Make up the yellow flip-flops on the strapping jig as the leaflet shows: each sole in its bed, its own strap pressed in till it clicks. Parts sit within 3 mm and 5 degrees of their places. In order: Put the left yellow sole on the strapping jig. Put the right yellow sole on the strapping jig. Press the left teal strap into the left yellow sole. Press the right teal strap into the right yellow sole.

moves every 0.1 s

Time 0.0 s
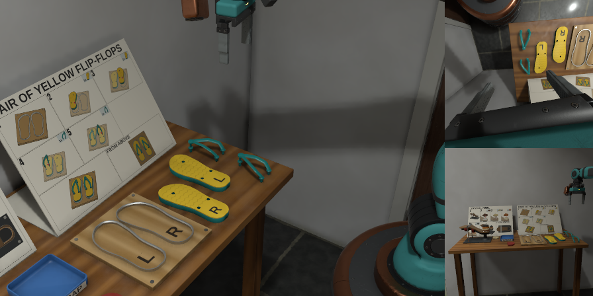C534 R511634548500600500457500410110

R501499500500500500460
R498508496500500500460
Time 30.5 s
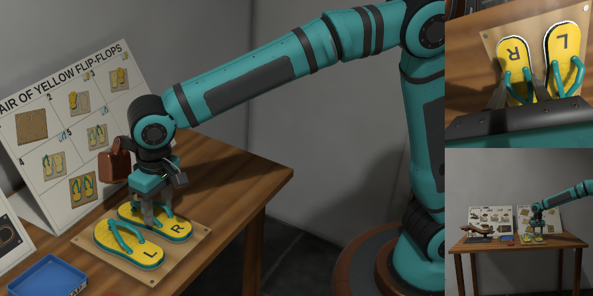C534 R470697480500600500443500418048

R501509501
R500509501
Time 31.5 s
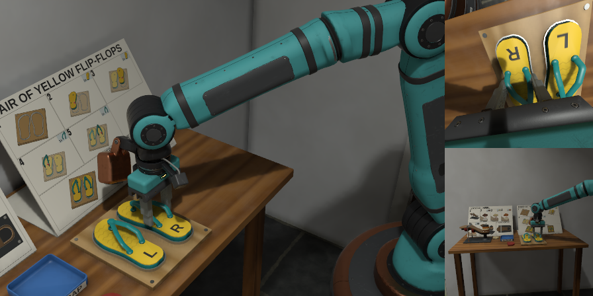C534 R470697480500600500443500418048

hold
hold
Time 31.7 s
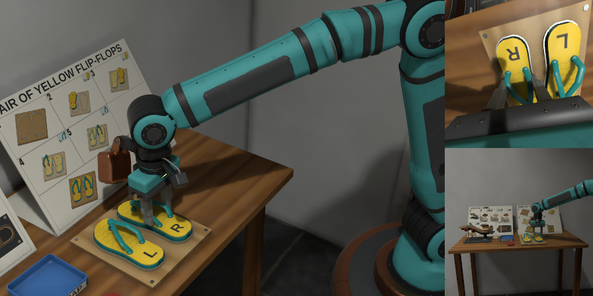C534 R470697480500600500443500418048

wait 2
R501500501
R501501501500500500526
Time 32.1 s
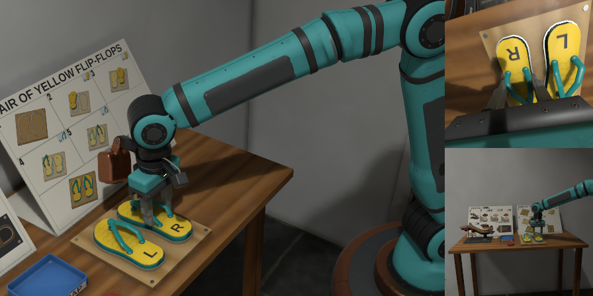C534 R470697480500600500443500418048

R501502501
hold
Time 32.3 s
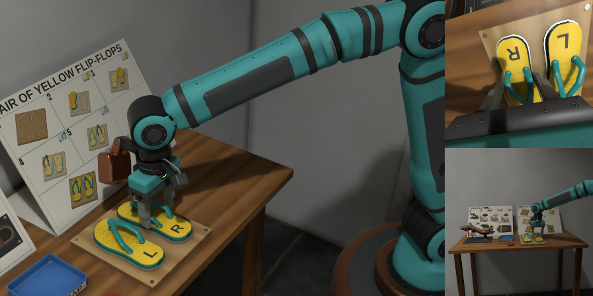C534 R470697480500600500443500418074

R501499500
hold
hold
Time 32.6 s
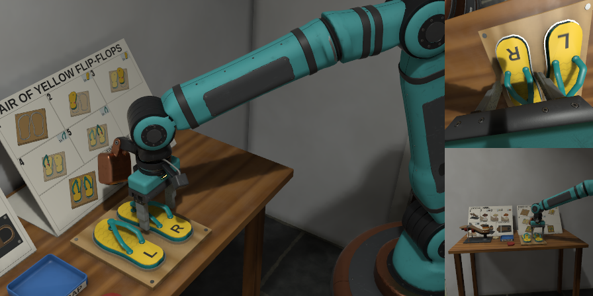C534 R470698480500600500443500418074

R501481500
R503463501
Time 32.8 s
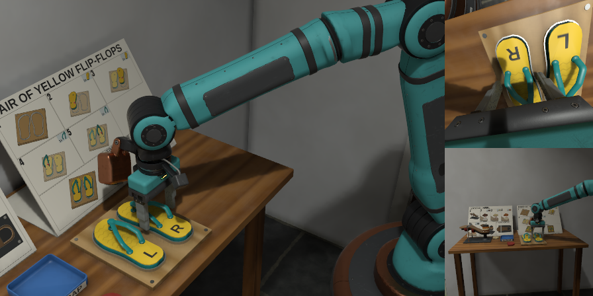C534 R470697480500600500443500418074

R511447502
R522445504
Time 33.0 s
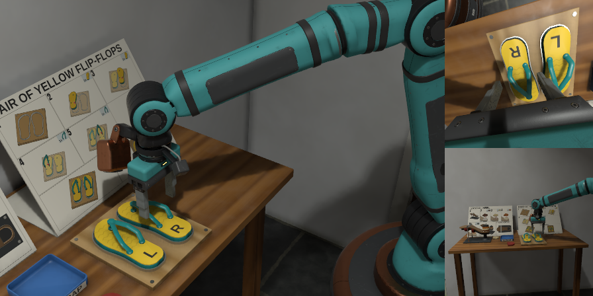C534 R471687480500600500443500418074

R532452506
R537463507
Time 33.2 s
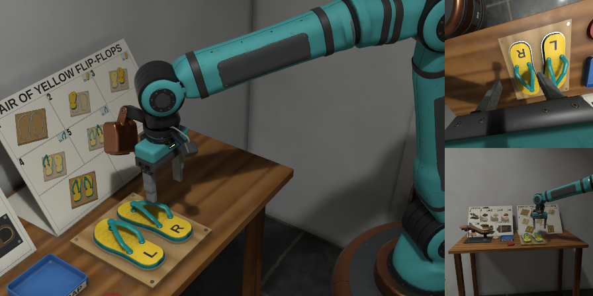C534 R476678481500600500443500418074

R535475507
R527483505
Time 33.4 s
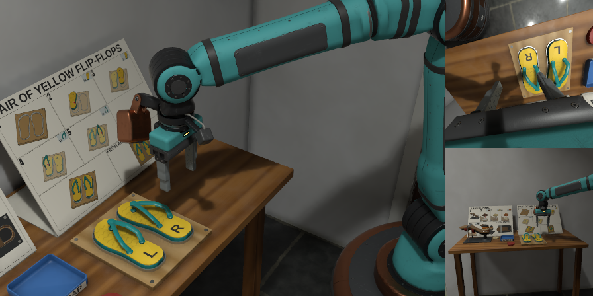C534 R483673482500600500443500418074

R517489503
hold
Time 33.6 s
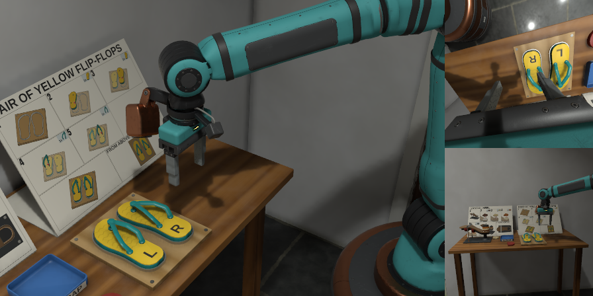C534 R486670483500600500443500418074

hold
hold
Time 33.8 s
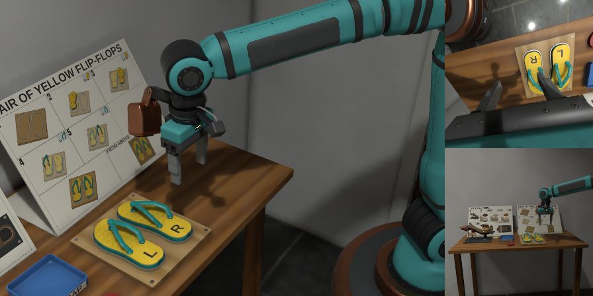C534 R487670483500600500443500418074

hold
R502498501
hold
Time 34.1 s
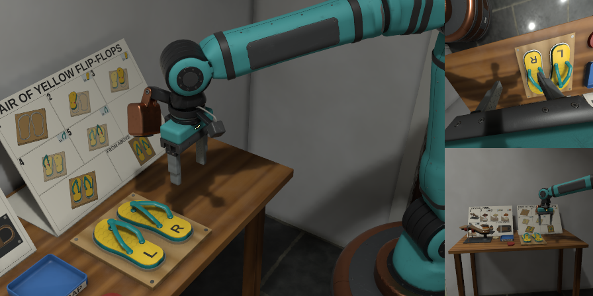C534 R487670483500600500443500418074

hold
R501499500
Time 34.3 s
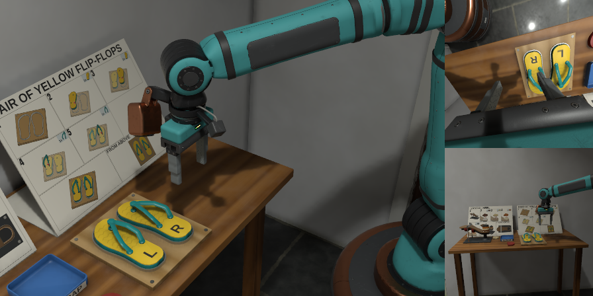C534 R487670483500600500443500418074

hold
hold
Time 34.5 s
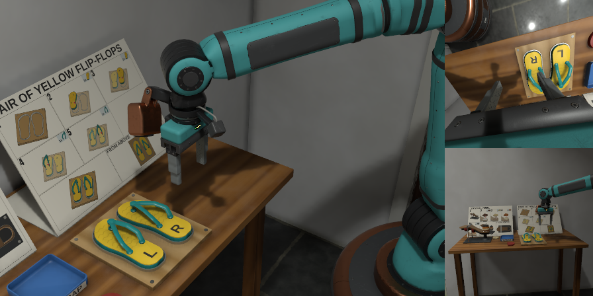C534 R487670483500600500443500418074

hold
hold
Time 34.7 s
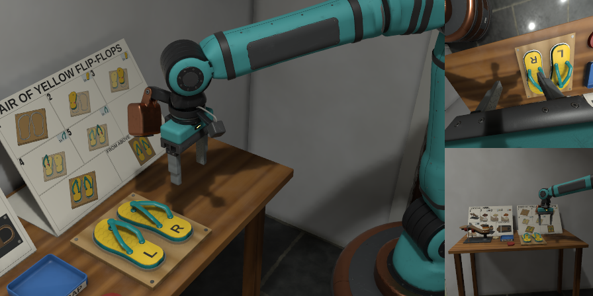C534 R487670483500600500443500418074

hold
hold
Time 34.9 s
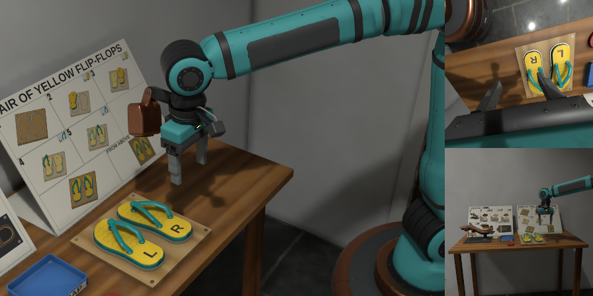C534 R487670483500600500443500418074

done
